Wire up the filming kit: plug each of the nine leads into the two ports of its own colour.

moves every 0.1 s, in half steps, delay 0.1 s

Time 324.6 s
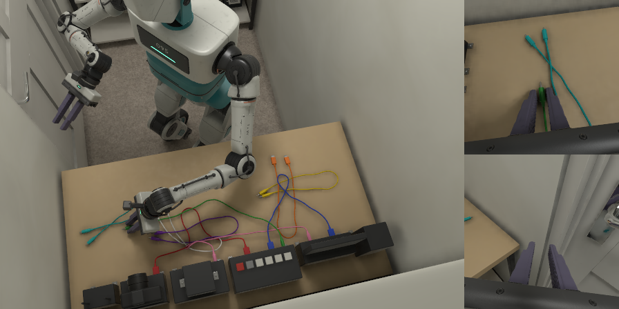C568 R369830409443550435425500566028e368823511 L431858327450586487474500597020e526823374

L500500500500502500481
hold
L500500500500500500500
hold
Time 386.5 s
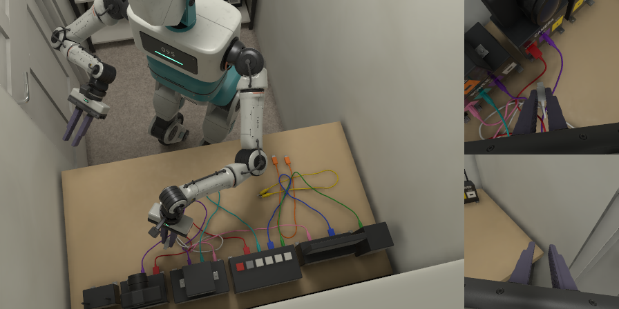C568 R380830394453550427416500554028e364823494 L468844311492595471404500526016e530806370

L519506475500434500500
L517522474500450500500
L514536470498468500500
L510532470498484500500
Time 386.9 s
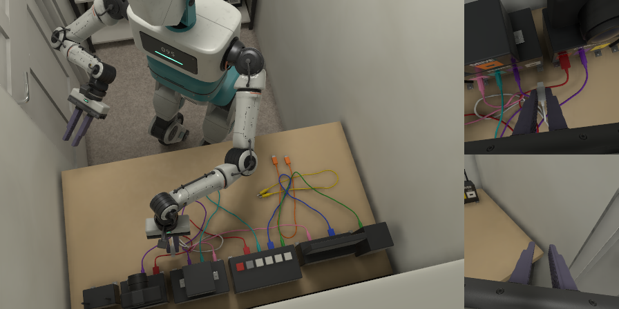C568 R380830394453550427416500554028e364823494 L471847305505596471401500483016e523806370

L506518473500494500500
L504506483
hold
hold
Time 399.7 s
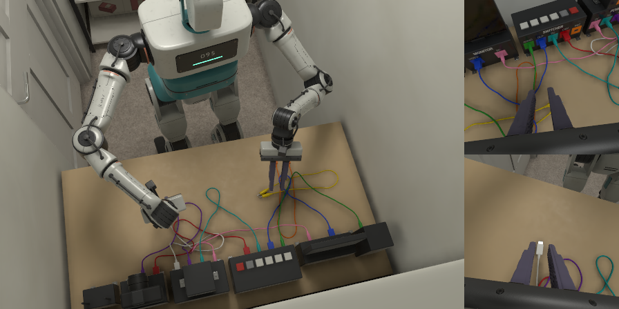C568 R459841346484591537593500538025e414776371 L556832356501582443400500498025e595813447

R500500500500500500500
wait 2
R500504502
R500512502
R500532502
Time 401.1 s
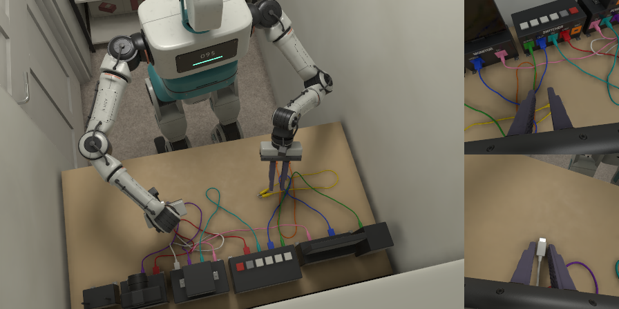C568 R459859346485591538592500538025e416785371 L556832356501582443400500498025e595813447

R500500500500500500475
hold
hold
hold
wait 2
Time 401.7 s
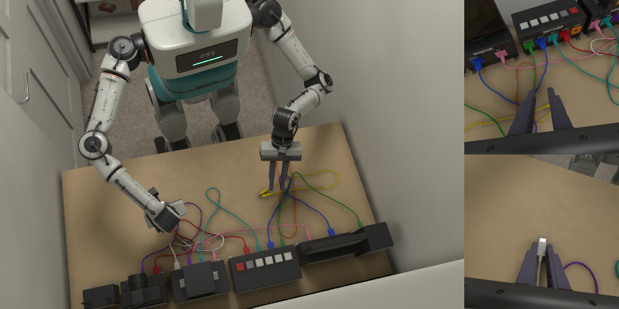C568 R459859346485591538592500538016e416785371 L556832356501582443400500498025e595813447

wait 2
R502490498
R501478496
R503454492
R504436487500504500500e505468495
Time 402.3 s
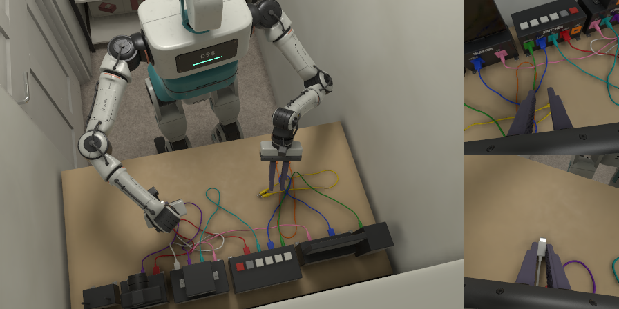C568 R460854345485591538592500538016e416783371 L556832356501582443400500498025e595813447

R498438482500514500500e501464496
R489454481500528500500e492480499
R478476475500546500500e478496505
R470492470500562500500e467498508
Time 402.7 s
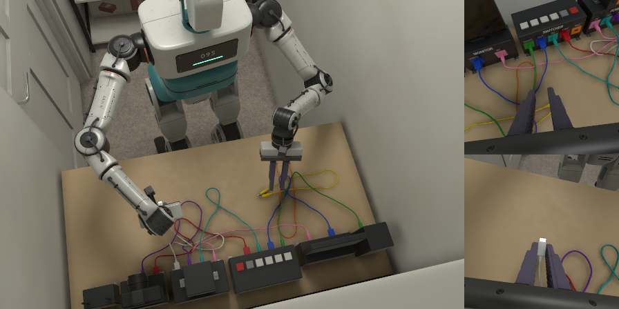C568 R458843341493591540598500518016e414778371 L556832356501582443400500498025e595813447

R465500466500570500500
R465500464498572500500
R465500462498574500500
R463500463500574500500
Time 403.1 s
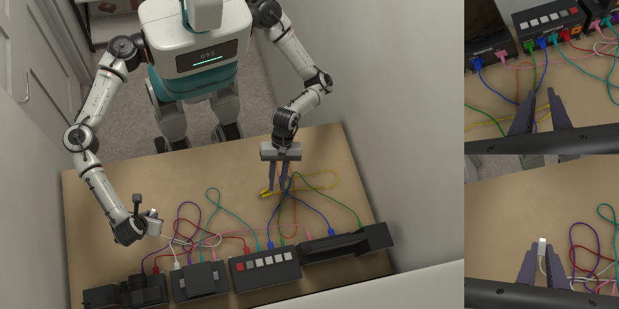C568 R450843333515591537593500464016e404779374 L556832356501582443400500498025e595813447

R462500461500574500500
R462500459498574500500e450494521
R462500459498574500500
R460500457500576500500
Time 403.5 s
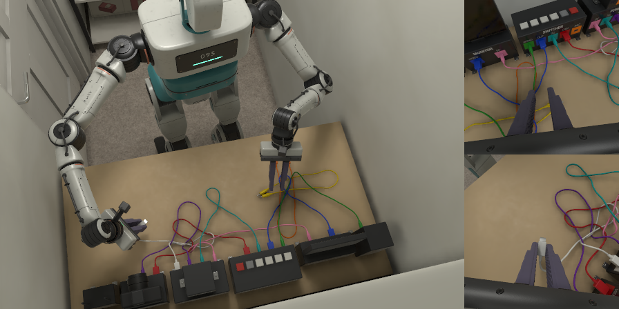C568 R442843324533592523559499419016e394778379 L556833356501582443400500498025e595813447

R458500457500576500500
R460500457500574500500
R458500457500574500500
R456500455500574500500
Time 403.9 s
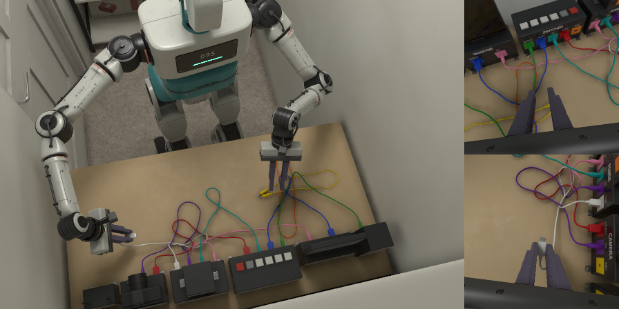C568 R433843314541591502506500400016e384779385 L556832356501582443400500498025e595813447

R454498456500574500500e467486527
R452500456500576502500e473488524
R452500456500576500500e477492521
R450500458500574500500
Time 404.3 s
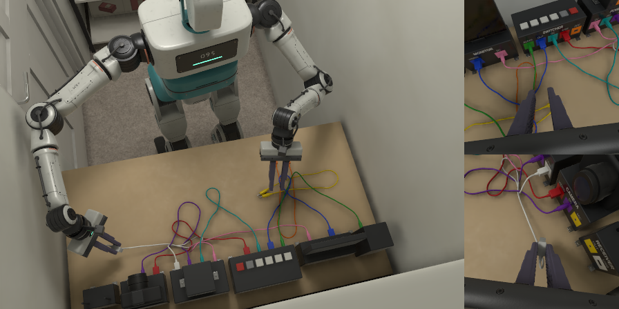C568 R423843305535591480451500413016e378777390 L556832356501582443400500498025e595813447

R450498458500574500500
R448500460500574500500
R450502460500572500500
R455506462500568500500
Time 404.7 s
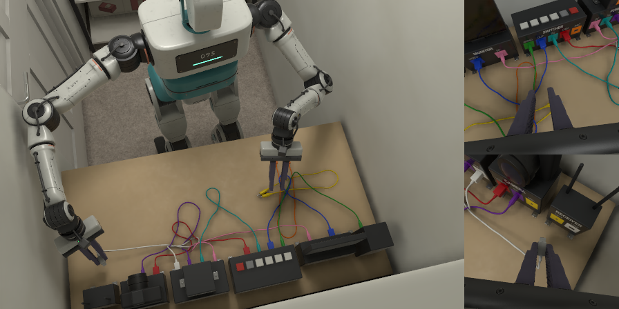C568 R412843296520591464412500452016e377776391 L556832356501582443400500498025e595813447

R467522464500552502500
R481536464500534502500
R494532467498516500500
R500520472498506500500
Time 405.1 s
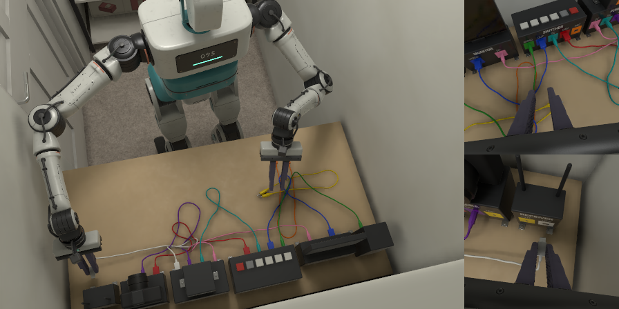C568 R407849288509591461402500478016e382778387 L556832356501582443400500498025e595813447

R502506484
hold
R500500500
hold
hold
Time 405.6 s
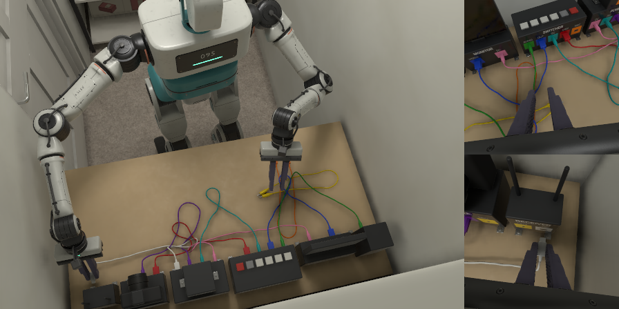C568 R407850286508591460402500479016e384779385 L556832356501582443400500498025e595813447

R500500498
R501500494
R503500490502498500500
R504502487
R504502487502500500500
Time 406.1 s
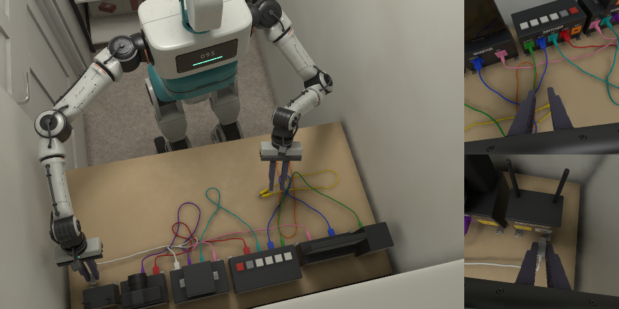C568 R408850284509592461402500478016e387779383 L556832356501582443400500498025e595813447

R504500485
R504500483
R502500484
R504500483
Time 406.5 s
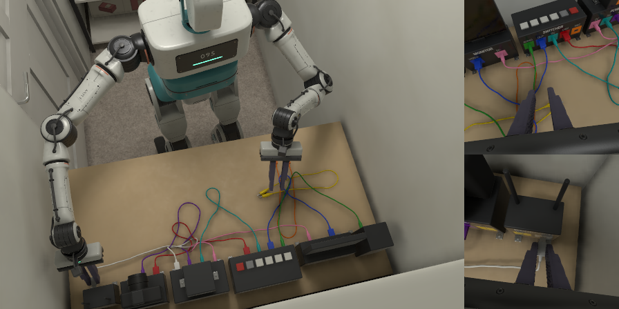C568 R409850281509592462402500478016e391780380 L556832356501582443400500498025e595813447

R504500481
R505500477
R506500473
R506500473
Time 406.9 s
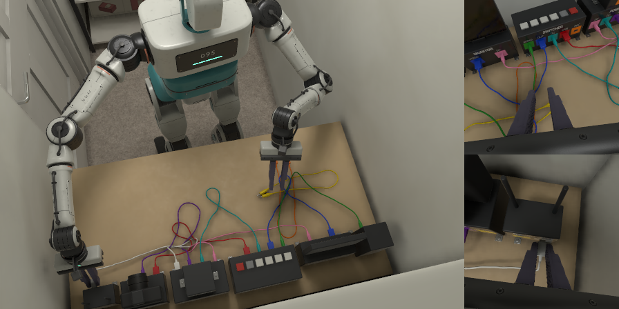C568 R409850279509593464402500478016e396780378 L556832356501582443400500498025e595813447

R505500475
hold
hold
R502502484
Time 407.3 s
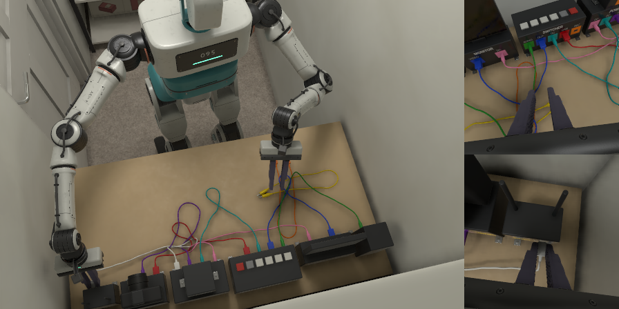C568 R409850279508593465402500479016e397780377 L556832357501582443400500498025e595813447

R501502492
R500502498
R500502502
R501502504e489492506
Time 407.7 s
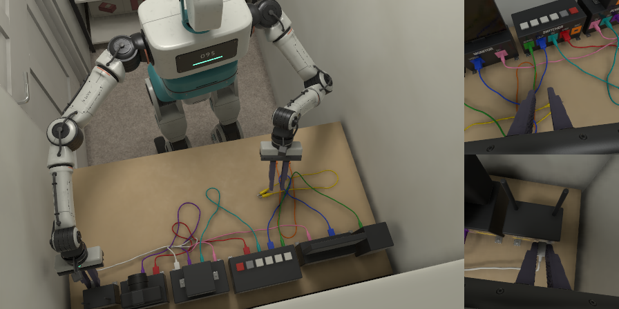C568 R409850279509592462402500478016e393780379 L556832356501582443400500498025e595813447

hold
hold
hold
R501502504502500500510
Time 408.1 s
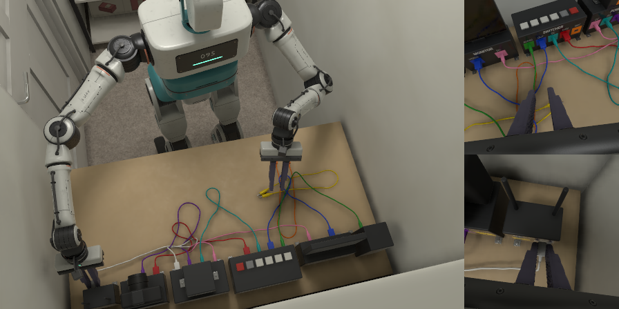C568 R409850279509592461402500479016e392779380 L556832356501582443400500498025e595813447

R501502504502500500509
hold
hold
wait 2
R498494500 L502500500500498500500
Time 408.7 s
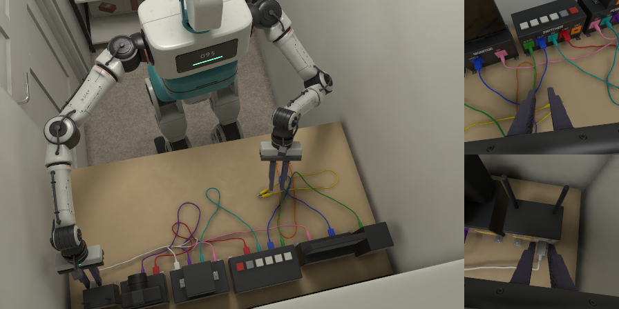C568 R409851280509592461402500479025e392779380 L556832356501582443400500498025e595813447

R498486502 L506500501500494500500
R499468506 L517502504502482500500
R498446512 L531504508506464501500
R496444513 L546506512508448503500
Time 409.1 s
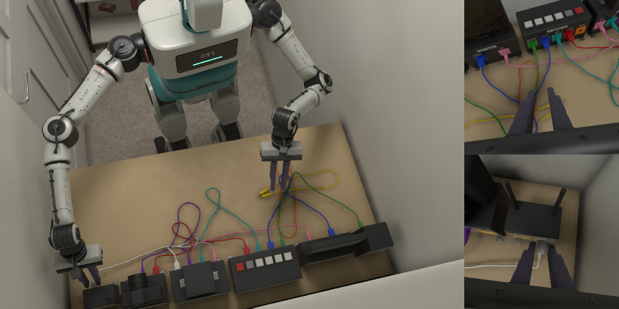C568 R409846281509592461402500479025e390777381 L559833357507583445401500488025e594813446

R497462510 L557508517508436503500
R501482504 L561510518510428503497
R500494500 L561508520511426505500
R500498500 L559508522509426505500e485486476
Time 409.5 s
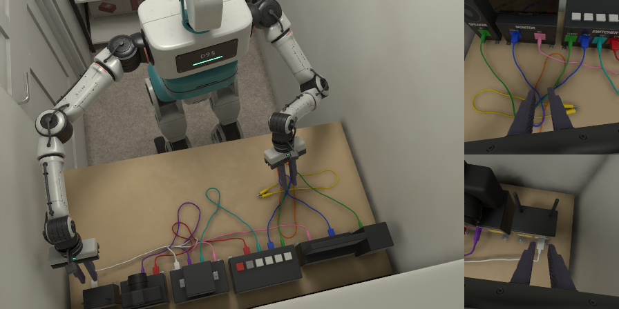C568 R408838282509592461402500479025e388775382 L571835360528587460419500442025e589813440

L557508523507428507500e513454480
L557508521505428507500e530434484
L557508521503426510500e530430486
R500502500 L553508521504426512500e521440489
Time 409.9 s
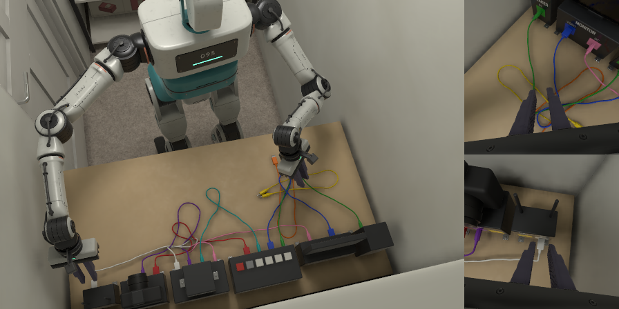C568 R408838283509592462402500479025e388775382 L584837365539590484462500408022e593801437

L553506521502426512500e513454492
L549508522499426510500e509466495
L549508520497428510500e508474497
L549508518497428510497e508472499
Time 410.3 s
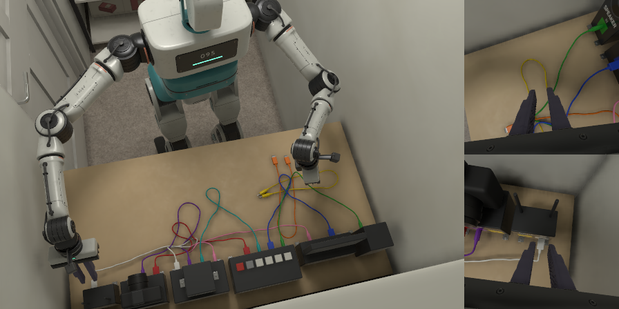C568 R408838283509592462402500479025e388775382 L595838370534594506517500402022e595792435

L549508518495428509497e514462502
L549508516493428509500e519458506
L548506514491428509500e517468508
L546508514491426507500e511488507
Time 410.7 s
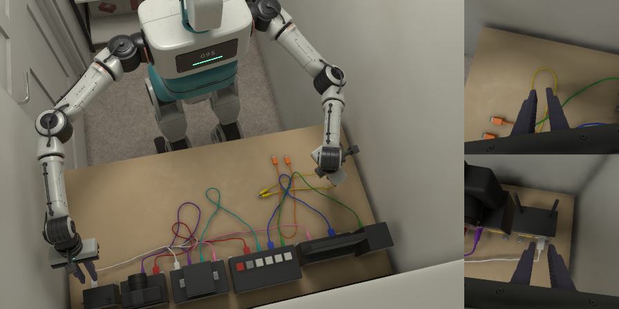C568 R408838283509592462402500479025e388775382 L606840374520596518567500425019e598785436

L546508512491428505500e509496507
L544508510492434503500
L540506509492442503500
L529506506494458501500
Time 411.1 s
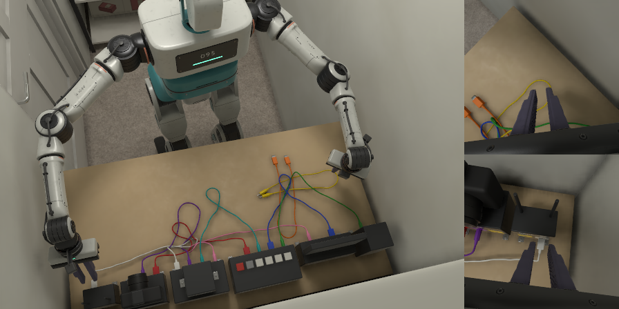C568 R408838283509592462402500479025e388775382 L616841376506598519595500469019e600784437

L517502504496476501500
L506500501498490500500
hold
L500502500500500498500
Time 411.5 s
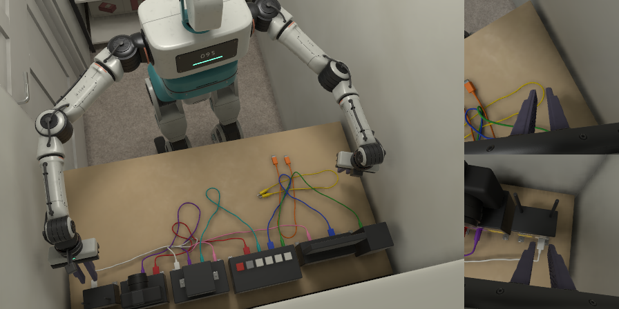C568 R408838283509592462402500479025e388775382 L619842377502598517599501486019e601784438

hold
L500500500
L500502498
L502508498500498500500
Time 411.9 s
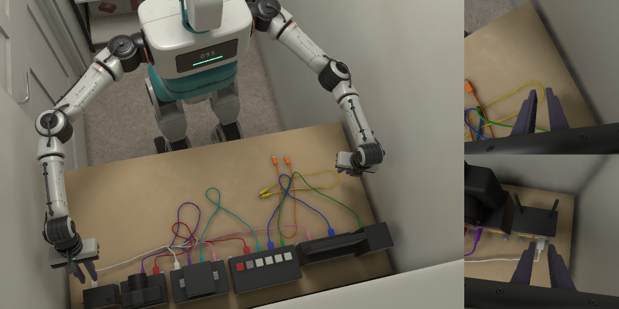C568 R408838283509592462402500479025e388775382 L619842377503598517599500486019e601784438

L502524498500496500500
L500546498
L500562500
L500566502
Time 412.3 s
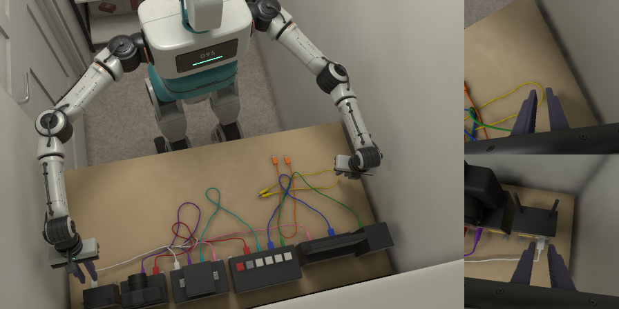C568 R408838283509592462402500479025e388775382 L619851377502598517599500488019e599788438

L500552500
L500532498
L500514500
L500504500
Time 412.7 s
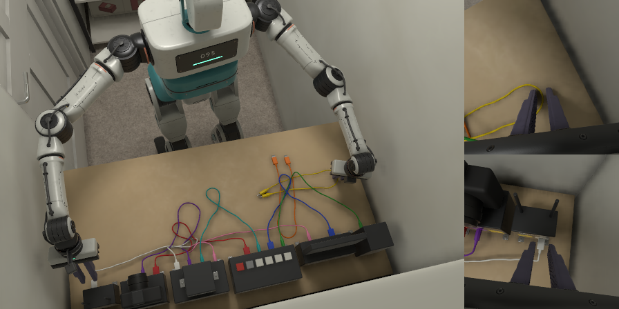C568 R408838283509592462402500479025e388775382 L619859377502598517599500488019e598792438

hold
L502500500500500500481
hold
hold
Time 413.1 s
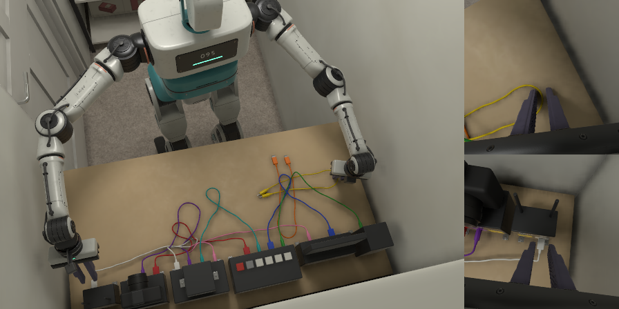C568 R408838283509592462402500479025e388775382 L620860377502598517599500488011e598792438

hold
hold
hold
L498488500500502500500
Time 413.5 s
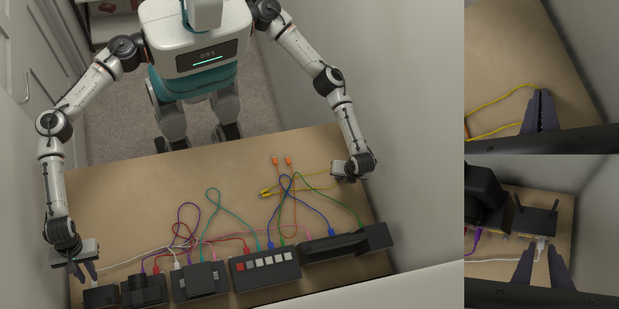C568 R408838283509592462402500479025e388775382 L620859377502598517599500488003e598792438

L496470499500504500500
L486444498504512499500
L472422500508522499500
L451414498514534496500e489462481
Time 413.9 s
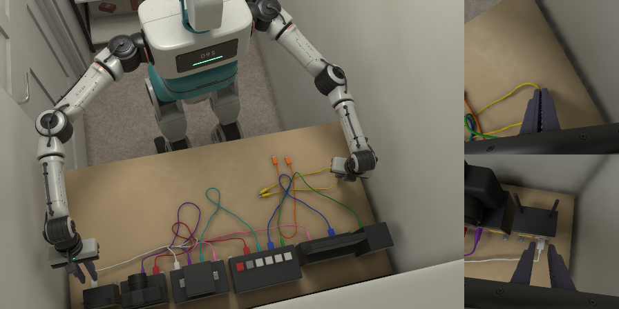C568 R408838283509592462402500479025e388775382 L616848376505598519598500478003e599788437

L437416496517544494500e480456470
L428418493519550491500e473446465
L426418492519552491500e471426467
Re500500498 L430418493519550489500e466412472
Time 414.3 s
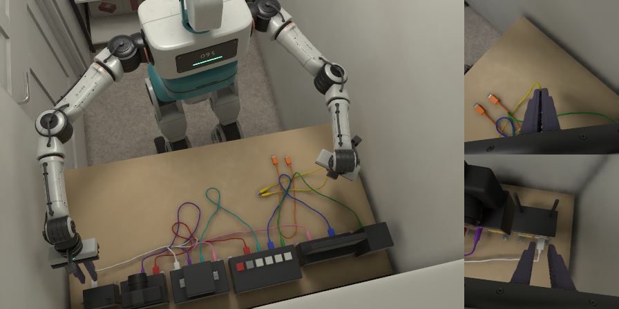C568 R408838282509592462402500479025e388775382 L601830375520594528583499444003e594775431

L436420492517548490500e461410477
L444422491513548490500e464418487
L453418492511550489500e467426492
L459410491508554487500e470424502
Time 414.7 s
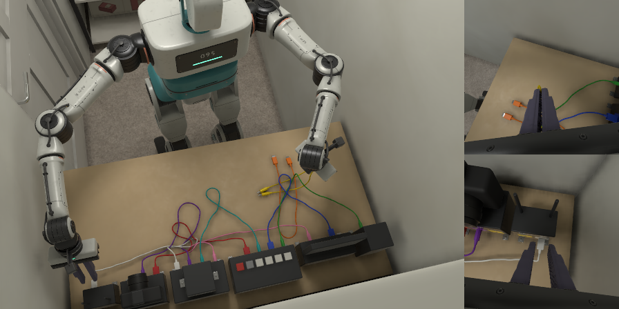C568 R408838282509592462402500479025e388775382 L589812373539588526556500417003e586757427

L458402487508556487500e465418507
L456398486506558485500e465422511
L453396484504560485500e472434516
L455396484502562484500e479440521
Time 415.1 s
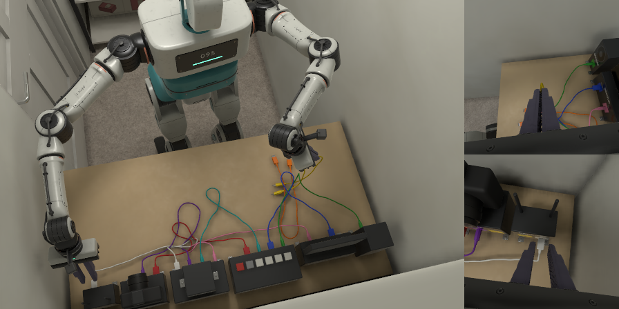C568 R408838283509592462402500479025e388775382 L579790370556582508514500401003e579740429

L455398484500560484500e483444524
L458408485500552486500e485452526
L464424487498544488500
L472452490499530492500
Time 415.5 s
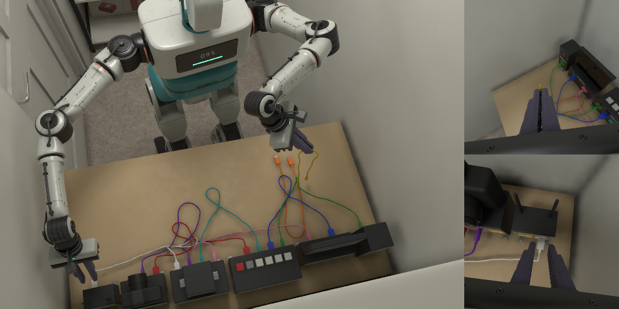C568 R408838283509592462402500479025e388775382 L570770367564575483474500403003e576730435

L477476491499520496500
L459492483497522494500
L434498474495530493500
L404500464495542491500e466492490
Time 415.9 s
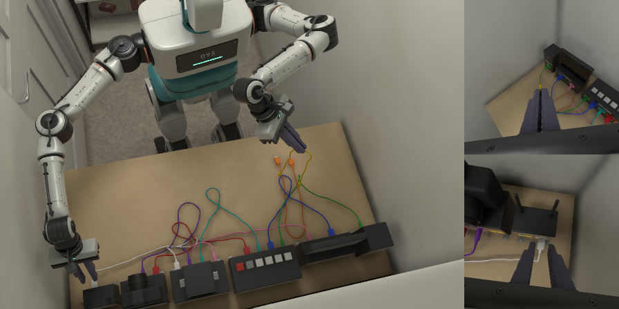C568 R408838283509592462402500479025e388775382 L561766363562572469456500410003e573728435

L384500459492550489500e460490489
L373500456490554489500e462494487
L371500455491556491500e464498487
L369500455489558493500e468502488
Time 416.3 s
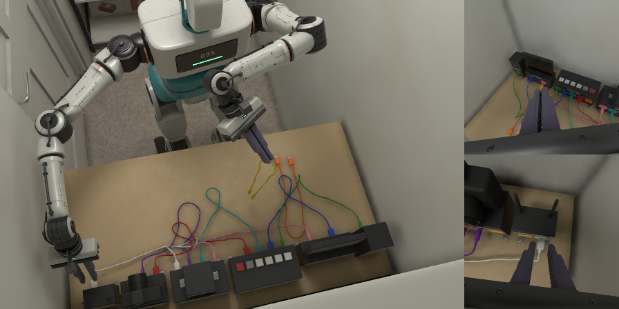C568 R408838283509592462402500479025e388774382 L534767354551564443425501434003e564727432

L367500457487558494500e472506488
L367500459487556494500e474510485
L365500457487556496500e476514483
L365500457486558498500e480518483
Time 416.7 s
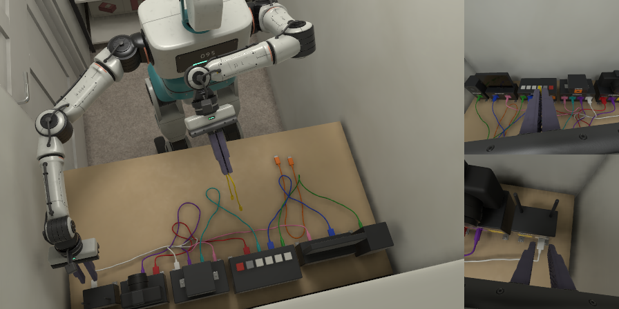C568 R408838283509592462402500479025e388774382 L505767344524556421404501471003e557728428

L366500461484558500500e483522482
L364498464484556500500e483530478
L364498464486556502500e480536474
L364498464486558504500e480540474
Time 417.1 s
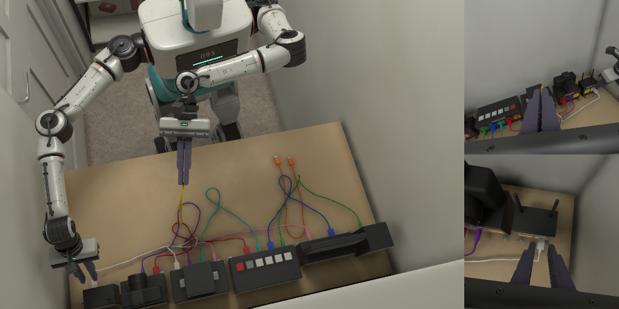C568 R408838283509592462402500479025e388774382 L475767336488547413401501513003e552734424

L368500467487556506500e476544475
L390510476489544506500e473542477
L419526485492528503500
L464554499502506500500
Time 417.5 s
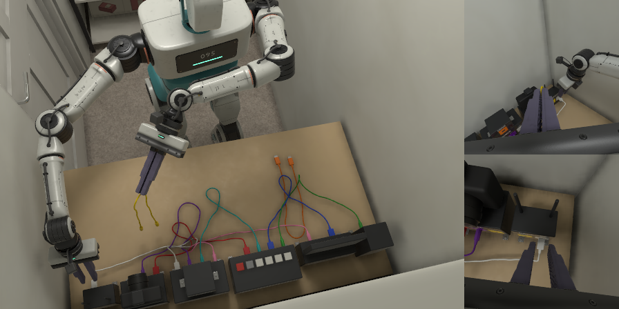C568 R408838283509592462402500479025e388775382 L450769331459540418411501545003e545743419

L497562508506492499500
L507538507504492499500e497518492
Le499510496
L502500500502498498500
